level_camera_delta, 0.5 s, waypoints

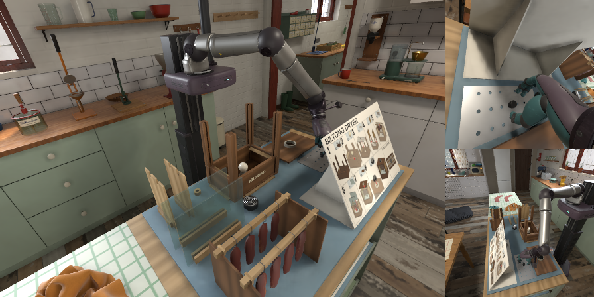R 421 537 849, 0 100 -1, 7 -1 -100, 44, tips 15 17 124, 23 76 125, 6 76 125, -10 40 66, -22 39 59. Base. Camera 597, -4 51 86, 100 8 0

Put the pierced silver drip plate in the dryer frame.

R497529500500500500484t500508500i500492500m500492500r499500500l500500500 B500500500
